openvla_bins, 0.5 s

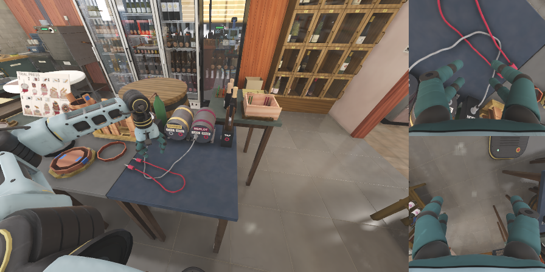R 491 126 155, 0 77 64, -89 -29 35, 112, tips 19 -66 131, 19 66 131, -19 66 131, -19 -66 131. L -215 59 579, 1 76 65, -92 25 -29, 46, tips 19 31 131, 19 -31 131, -19 -32 131, -19 31 131. Base. Head 27 40. Camera 530, 0 -76 -64

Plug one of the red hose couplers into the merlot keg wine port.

128 128 128 128 128 128 255 128 128 128 128 128 128 128 128 128 128 128 128 63 140 120 127 96 101 106 128 128 128 128 128 128 128 128 128 128 128 128 128 128 128 128 128
